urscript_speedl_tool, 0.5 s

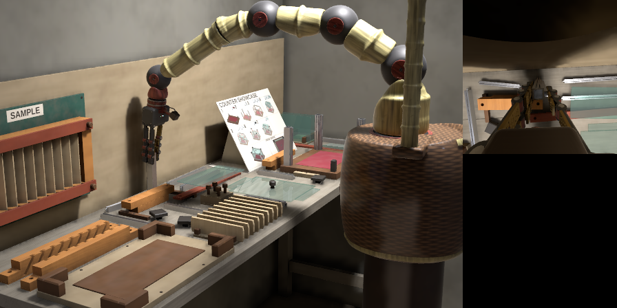R -275 567 2205, -12 99 8, 52 0 86, 30. Base. Camera 1556, 0 25 97, 100 1 0

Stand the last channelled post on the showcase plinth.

speedl(in_tool([-0.002, 0.022, -0.121, 0.00, 0.00, 0.00]), a=5)
rq_move(255)
set_base([0.000, 0.000, 0.000])
